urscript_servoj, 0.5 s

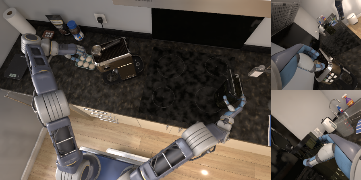R joints 42 63 -11 92 152 78 -64, 741 -561 186, 93 33 14, 33 -94 0, 77, tips 13 0 105, 17 86 103, 4 93 102, -10 98 97. L joints 0 35 -47 73 75 102 -109, 717 236 401, 12 -25 -96, -39 88 -28, 29, tips 13 -18 105, 17 -60 105, 4 -60 105, -11 -61 103. Torso joints 657. Camera 356 -219 1095, 33 19 -93, 23 -97 -12
servoj([0.7252, 1.0910, -0.1991, 1.6061, 2.6582, 1.3656, -1.1176]) # right
rq_move(13) # right
set_thumb([0.013, 0.000, 0.105]) # right
set_index([0.017, 0.086, 0.103]) # right
set_middle([0.004, 0.093, 0.102]) # right
set_ring([-0.010, 0.098, 0.097]) # right
servoj([0.0081, 0.6113, -0.8253, 1.2717, 1.3064, 1.7833, -1.9103]) # left
rq_move(163) # left
set_thumb([0.013, -0.018, 0.105]) # left
set_index([0.017, -0.060, 0.105]) # left
set_middle([0.004, -0.060, 0.105]) # left
set_ring([-0.011, -0.061, 0.103]) # left
set_torso([0.657])

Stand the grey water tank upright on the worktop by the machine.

servoj([0.6958, 1.1037, -0.1827, 1.5629, 2.6891, 1.3190, -1.1284]) # right
rq_move(0) # right
set_thumb([0.013, -0.019, 0.099]) # right
set_index([0.017, 0.097, 0.099]) # right
set_middle([0.004, 0.097, 0.101]) # right
servoj([0.0434, 0.5312, -0.8194, 1.3633, 1.2251, 1.8076, -1.9724]) # left
set_thumb([0.013, -0.019, 0.105]) # left
set_index([0.018, -0.061, 0.105]) # left
